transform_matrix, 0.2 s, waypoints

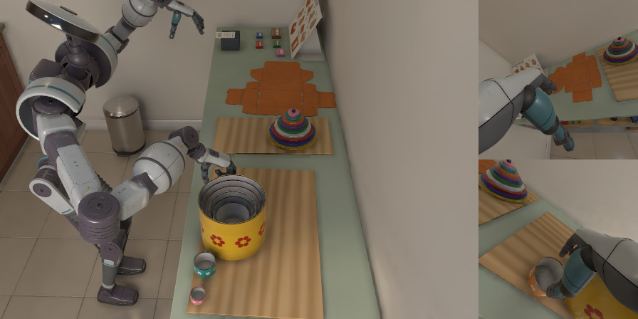R 614 -168 118, 0 1 -100, 100 8 0, 54, tips 21 7 153, 21 109 155, 9 54 93. L 403 555 370, 0 0 -100, -92 -38 0, 119, tips 21 14 152, 30 -130 154, 6 -130 154. Base. Camera 796 -1473 1373, -6 75 -66, 100 6 -2
right matrix: -0.085 0.996 0.001 0.614 0.996 0.085 0.009 -0.168 0.009 0.002 -1.000 0.118; gripper: 0.054; thumb: 0.021 0.007 0.153; index: 0.021 0.109 0.155; middle: 0.009 0.054 0.093
left matrix: 0.382 -0.924 0.000 0.403 -0.924 -0.382 0.004 0.555 -0.004 -0.001 -1.000 0.370; gripper: 0.119; thumb: 0.021 0.014 0.152; index: 0.030 -0.130 0.154; middle: 0.006 -0.130 0.154
base: 0.000 0.000 0.000

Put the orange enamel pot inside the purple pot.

right matrix: -0.085 0.996 0.002 0.614 0.996 0.085 0.000 -0.169 0.000 0.002 -1.000 0.108; gripper: 0.055
left matrix: 0.382 -0.924 0.000 0.404 -0.924 -0.382 0.004 0.555 -0.004 -0.001 -1.000 0.370
